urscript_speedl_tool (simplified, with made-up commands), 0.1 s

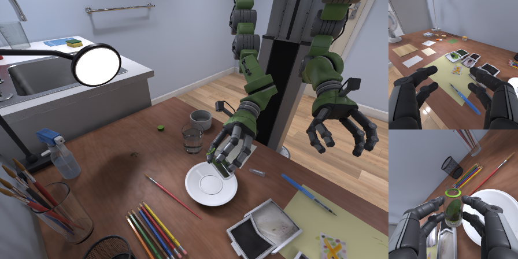R 62 344 306, -51 42 -75, -36 69 63, 28, tips 18 -22 146, 18 23 146, -18 24 146, -18 -23 146. L 348 300 313, -14 41 -90, -99 0 15, 62, tips 18 39 146, 18 -39 146, -18 -39 146, -18 39 147. Camera 459, -1 62 79, 100 1 0

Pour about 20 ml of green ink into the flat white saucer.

right: speedl(in_tool([-0.124, 0.027, 0.036, 0.09, -0.21, 0.58]), a=5)
right: rq_move(227)
right: set_thumb([0.000, 0.000, 0.000])
right: set_index([0.000, 0.000, 0.000])
right: set_middle([0.000, 0.000, 0.000])
right: set_ring([0.000, 0.000, 0.000])
left: speedl(in_tool([0.000, 0.000, 0.000, 0.00, 0.00, 0.00]), a=5)
left: rq_move(130)
left: set_thumb([0.000, 0.000, 0.000])
left: set_index([0.000, 0.000, 0.000])
left: set_middle([0.000, 0.000, 0.000])
left: set_ring([0.000, 0.000, 0.000])
